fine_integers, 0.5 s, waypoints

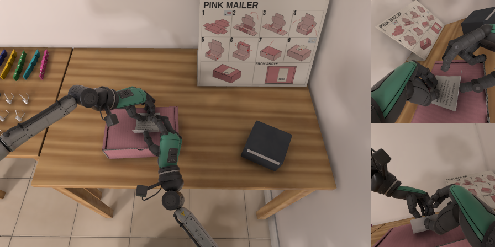R 582 -35 127, 77 57 -27, 58 -47 67, 34, tips 15 21 124, 24 69 126, 6 70 125, -10 40 66, -22 39 60. L 643 -13 90, -4 -22 -98, -62 77 -15, 11, tips 14 -36 123, 21 -62 126, 4 -63 125, -12 -63 122, -27 -65 109. Base. Camera 228 -143 781, 49 0 -87, 0 -100 0
58226,-3494,12719,18612,15777,18479,3360,1471,2071,12422,2419,6912,12558,615,6951,12506,-1002,4026,6576,-2158,3913,5975,64293,-1262,9012,9877,-28505,2930,1095,1444,-3630,12300,2094,-6176,12561,390,-6274,12528,-1218,-6267,12190,-2745,-6508,10895,0,0,0

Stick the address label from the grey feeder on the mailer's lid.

58559,-4135,12576,20072,13306,22234,3345,1466,2103,12421,2417,6917,12556,613,6956,12503,-1007,4024,6564,-2134,3911,5977,63978,-1232,8067,9829,-28410,2809,2859,1870,-1855,12672,2098,-6185,12561,394,-6147,12513,-1220,-6261,12193,-2785,-6534,10902,-21,11,1
